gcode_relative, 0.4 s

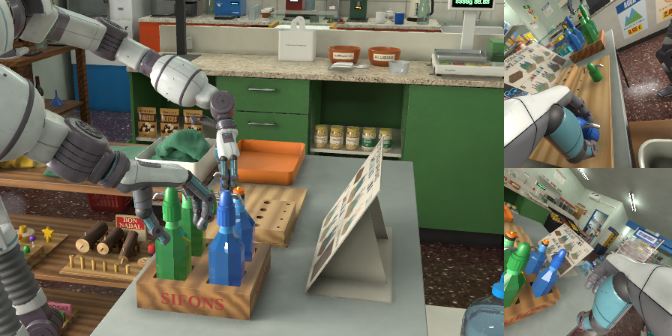R 481 -446 255, 30 10 -95, 89 32 32, 49, tips 22 23 153, 30 93 154, 6 93 154. L 585 404 34, 1 0 -100, -22 97 0, 34, tips 22 -29 153, 34 -83 155, 9 -83 154. Camera 538 -1571 743, 6 95 -32, 100 -6 1

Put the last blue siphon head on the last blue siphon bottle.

T1 G91 G1 X0.0 Y0.0 Z0.0 A0.0 B0.0 C0.0 S49.7
T2 G91 G1 X0.0 Y0.2 Z9.7 A0.0 B0.0 C0.0 S15.6
T2 M100 (thumb) 2.1 -24.3 -8.3
T2 M100 (index) -1.3 14.1 -3.7
T2 M100 (middle) -0.3 11.6 -4.3
